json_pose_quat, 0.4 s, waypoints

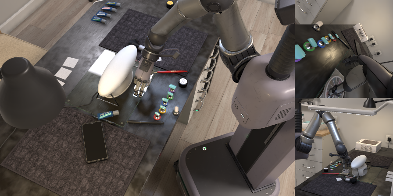R 371 -248 25, 8 -9 -99, 70 72 -1, 75, tips 10 -6 104, 20 82 105, 5 82 105, -8 34 55. Camera 590 399 886, -20 -55 -81, -95 33 1
{"arm": {"position": [0.371, -0.248, 0.025], "rotation": [0.055, 0.374, 0.925, -0.025], "gripper": 0.075, "thumb": [0.010, -0.006, 0.104], "index": [0.020, 0.082, 0.105], "middle": [0.005, 0.082, 0.105], "ring": [-0.008, 0.034, 0.055]}}

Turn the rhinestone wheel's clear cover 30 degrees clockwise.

{"arm": {"position": [0.371, -0.244, 0.025], "rotation": [0.055, 0.375, 0.925, -0.021], "gripper": 0.058, "thumb": [0.014, 0.000, 0.105], "middle": [0.005, 0.081, 0.105]}}
